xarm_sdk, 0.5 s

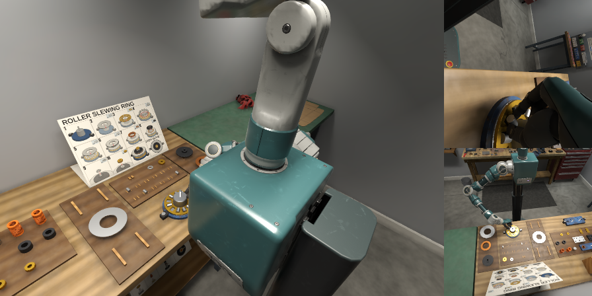R 378 -164 38, 34 31 -89, -66 75 1, 2, tips 15 35 125, 16 60 126, 7 44 68, -10 41 60, -22 41 55. Base. Camera -78 294 757, 49 -66 -57, -75 -65 11
arm.set_servo_cartesian([377.8, -164.4, 38.1, 179.6, 27.5, -138.6])
arm.set_gripper_position(15)
arm.move_thumb(15.3, 35.5, 124.6)
arm.move_index(15.8, 60.0, 125.7)
arm.move_middle(6.6, 44.3, 67.8)
arm.move_ring(-9.7, 41.4, 60.3)
arm.move_little(-21.5, 40.7, 54.6)
base.move(0.0, 0.0, 0.0)

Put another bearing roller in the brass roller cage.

arm.set_servo_cartesian([378.1, -164.1, 36.8, 179.7, 27.4, -138.6])
arm.set_gripper_position(70)
arm.move_thumb(15.4, 30.8, 124.2)
arm.move_index(15.3, 65.0, 125.6)
arm.move_middle(6.6, 44.3, 68.0)
arm.move_little(-21.2, 40.8, 54.7)
base.move(0.0, 0.1, 0.0)
